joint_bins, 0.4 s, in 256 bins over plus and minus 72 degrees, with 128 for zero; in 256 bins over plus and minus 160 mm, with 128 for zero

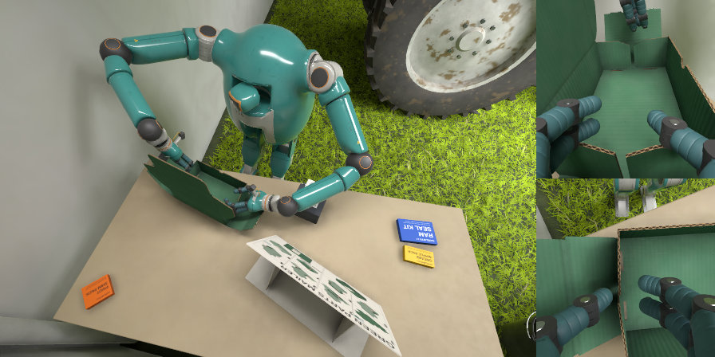R joints 97 59 -98 103 109 -68 -30, 407 -168 120, -19 8 -98, 7 100 7, 23, tips 0 -21 145, 12 19 146, -12 20 146. L joints 36 51 -44 94 126 -47 -1, 431 71 86, 6 -94 -34, -99 -1 -15, 42, tips 0 29 145, 12 -30 147, -12 -31 146. Torso joints 483. Base. Camera 787 402 898, -50 -25 -83, -44 90 0

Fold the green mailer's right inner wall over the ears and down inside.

122 166 135 153 122 145 113 68 128 124 128 128 133 128 128 132 128 128 128 128 128 128 128 128 89 128 128 128 128 128 128 128 128 128 128 128 128 128
